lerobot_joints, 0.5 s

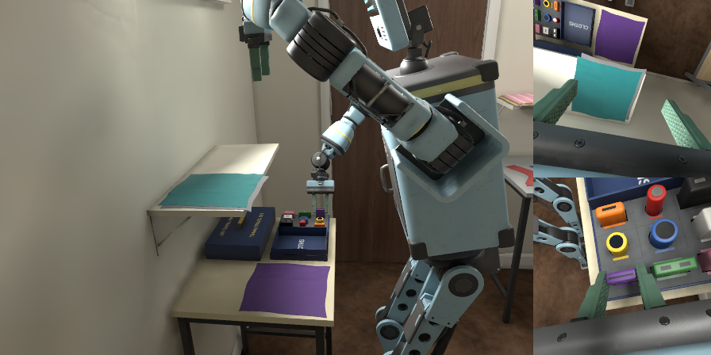R joints 79 76 -115 100 -54 37 -100, 308 -356 54, 0 58 -81, 100 0 0, 35. L joints 144 20 -89 72 -55 115 -120, 417 116 656, 0 0 -100, 0 100 0, 110. Torso joints 499. Base. Camera 230 1091 751, 18 -92 -35, -98 -17 -8
{"right_j1.pos": 79.0, "right_j2.pos": 75.5, "right_j3.pos": -115.3, "right_j4.pos": 99.6, "right_j5.pos": -53.6, "right_j6.pos": 36.7, "right_j7.pos": -99.5, "right_grip.pos": 32, "left_j1.pos": 143.7, "left_j2.pos": 20.0, "left_j3.pos": -88.7, "left_j4.pos": 71.7, "left_j5.pos": -55.2, "left_j6.pos": 115.3, "left_j7.pos": -119.7, "left_grip.pos": 100, "t1.pos": 499.5, "forward.pos": 0.0, "left.pos": 0.0, "turn_left.pos": 0.0}

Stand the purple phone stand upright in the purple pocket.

{"right_j1.pos": 77.9, "right_j2.pos": 74.7, "right_j3.pos": -115.1, "right_j4.pos": 98.6, "right_j5.pos": -52.7, "right_j6.pos": 36.1, "right_j7.pos": -100.7, "right_grip.pos": 30, "left_j1.pos": 143.7, "left_j2.pos": 20.1, "left_j3.pos": -88.7, "left_j4.pos": 71.7, "left_j5.pos": -55.2, "left_j6.pos": 115.3, "left_j7.pos": -119.7, "left_grip.pos": 100, "t1.pos": 499.5, "forward.pos": 0.0, "left.pos": 0.0, "turn_left.pos": 0.0}
